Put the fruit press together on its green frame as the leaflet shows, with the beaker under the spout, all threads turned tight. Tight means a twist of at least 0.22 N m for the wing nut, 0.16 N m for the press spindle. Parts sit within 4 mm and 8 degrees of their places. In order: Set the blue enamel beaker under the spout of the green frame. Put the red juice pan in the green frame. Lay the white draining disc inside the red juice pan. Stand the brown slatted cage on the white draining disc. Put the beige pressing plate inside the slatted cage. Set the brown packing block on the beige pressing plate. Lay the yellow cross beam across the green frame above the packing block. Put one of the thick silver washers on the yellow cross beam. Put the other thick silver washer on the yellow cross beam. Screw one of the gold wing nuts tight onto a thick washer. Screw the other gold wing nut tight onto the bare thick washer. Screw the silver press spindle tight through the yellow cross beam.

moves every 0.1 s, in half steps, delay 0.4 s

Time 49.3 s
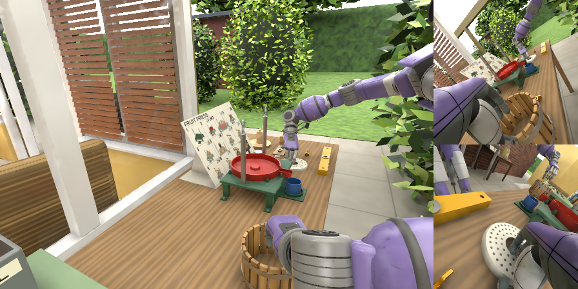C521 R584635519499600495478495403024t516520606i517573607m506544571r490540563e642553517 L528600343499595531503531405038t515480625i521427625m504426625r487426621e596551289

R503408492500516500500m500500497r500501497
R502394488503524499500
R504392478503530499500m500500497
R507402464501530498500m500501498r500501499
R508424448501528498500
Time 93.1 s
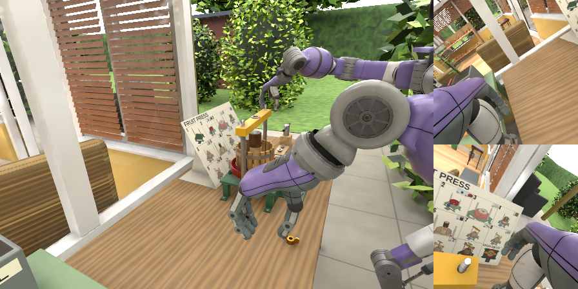C521 R552566510501600500444501583050t515514624i524579625m507580625r490540566e636529518 L515569328500600500592500460032t515477624i521430625m504430625r487429622e601533283

R544558578502528501500
R541562579502528501500
R537572573500528500500
R532580563500526500500
R527588548502522501500
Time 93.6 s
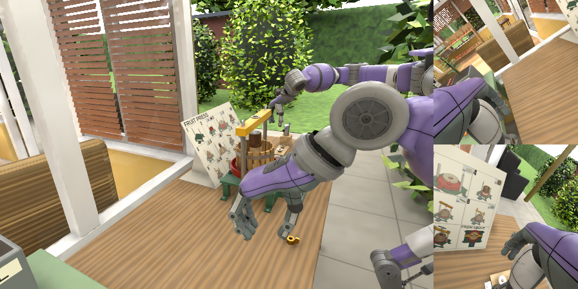C521 R564586525500600500467501594050t515514624i524579625m507580625r490540566e645535521 L515569328500600500592500460032t515477624i521430625m504430625r487429622e601533283

R518588532502518501500
R510572519500512500500
R504552508e487512495
R501528503
R500508500
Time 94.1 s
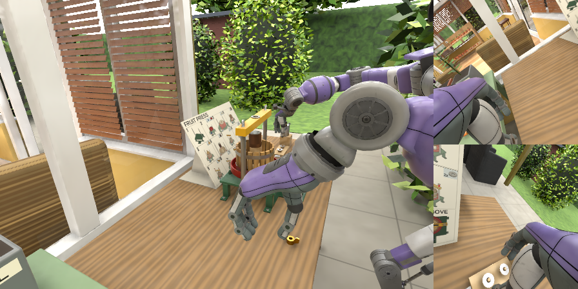C521 R573607543500600500491500600050t515514624i524579625m507579625r490540566e649541521 L515569328500600500592500460032t515477624i521430625m504430625r487429622e601533283

hold
hold
hold
Rt499497501i499504501m499495498
Rt500489501i497512501m498482489
